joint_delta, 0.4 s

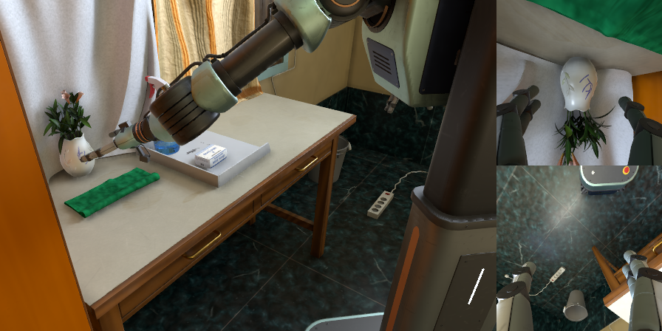R joints 27 0 88 0 -115 -90, 544 -237 120, 0 0 -100, 0 100 0, 126, tips 0 -75 146, 12 74 147, -12 74 147. L joints -18 55 81 -18 -52 11, 408 759 99, 38 82 -42, -91 42 0, 118, tips 0 68 145, 12 -67 146, -12 -66 146. Torso joints 734. Camera -599 475 588, 86 -12 -50, -13 -99 0

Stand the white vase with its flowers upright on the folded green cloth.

R500499497499502500500 L560471422483553467501t500500500i500500500m500500500
